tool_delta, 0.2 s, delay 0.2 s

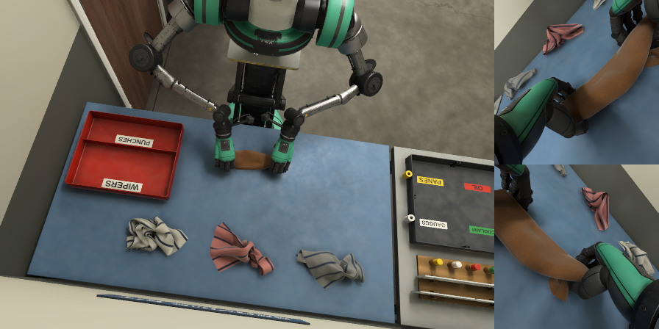R 11 1249 490, 0 100 -3, 13 -3 -99, 26, tips 15 28 123, 21 69 125, 4 69 125, -12 65 122, -28 67 109. L 197 1247 491, -1 100 -3, 29 3 96, 49, tips 15 -13 124, 21 -77 126, 4 -77 125, -13 -77 122, -27 -79 109. Base. Camera 2083, 6 93 36, 100 -7 0

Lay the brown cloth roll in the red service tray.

R500499502500500500525t500484502i500510500m500510500r500514500l501514500 L500501502500500500483t500495500i500502500m500501500r500502500l500502500
